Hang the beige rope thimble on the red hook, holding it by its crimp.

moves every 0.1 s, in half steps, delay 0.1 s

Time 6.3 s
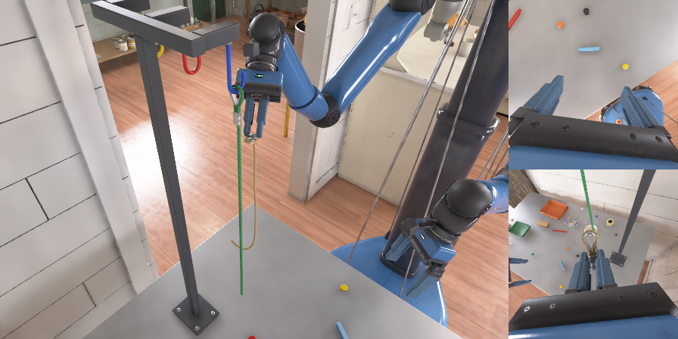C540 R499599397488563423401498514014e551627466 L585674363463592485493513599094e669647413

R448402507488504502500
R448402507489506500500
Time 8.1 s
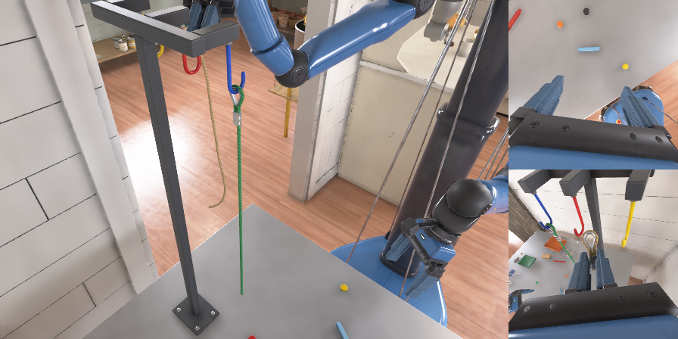C540 R475556400481548414402500521014e526595465 L585674363464592485493513599094e669647413

hold
hold
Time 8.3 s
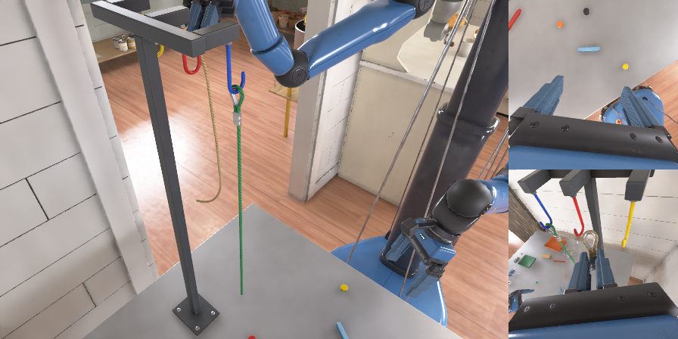C540 R475556400481548414402500521014e526595465 L585674363464592485493513599094e669647413

hold
hold
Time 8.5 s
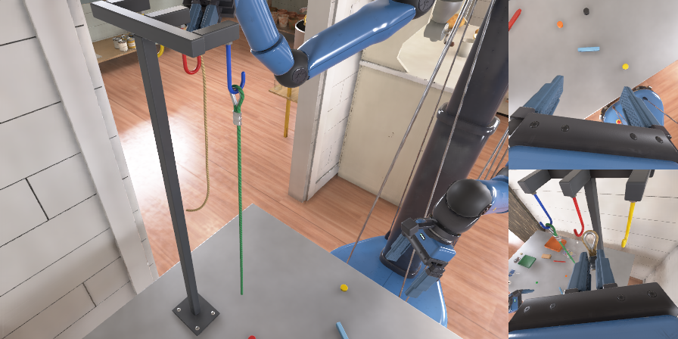C540 R475556400481548414402500521014e526595465 L585674363464592485493513599094e669647413

hold
hold
